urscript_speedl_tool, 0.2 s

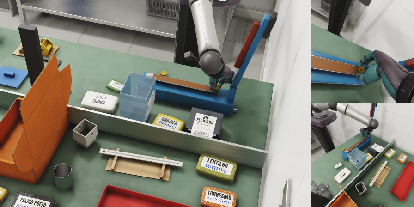R 271 1132 1221, 1 100 2, 56 -2 83, 21, tips 15 27 125, 24 62 126, 6 64 125, -10 43 56, -22 41 51. Base. Camera 2055, 3 71 70, 100 -4 0

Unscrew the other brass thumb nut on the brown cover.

speedl(in_tool([-0.002, 0.000, -0.002, 0.00, -0.02, 1.42]), a=5)
rq_move(180)
set_thumb([0.000, -0.019, 0.003])
set_index([0.001, 0.022, 0.001])
set_middle([0.000, 0.021, 0.001])
set_ring([0.000, 0.000, 0.000])
set_little([0.000, 0.000, 0.000])
set_base([0.000, 0.000, 0.00])
